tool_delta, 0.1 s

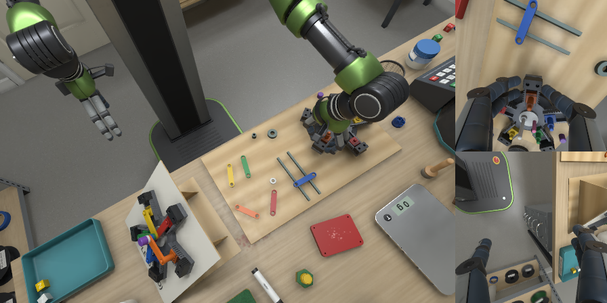R -362 534 361, 15 96 -25, 47 -29 -83, 126, tips 0 -75 146, 12 74 147, -12 74 147. L 210 626 312, 6 99 -9, -75 10 66, 33, tips 0 25 145, 12 -24 146, -12 -25 146. Base. Camera 697, -7 90 42, 100 8 0

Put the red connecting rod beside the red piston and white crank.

R500499499500500500500i500500500m500500500 L526498460509503492493t500496500i500504500m500504500 B500500500
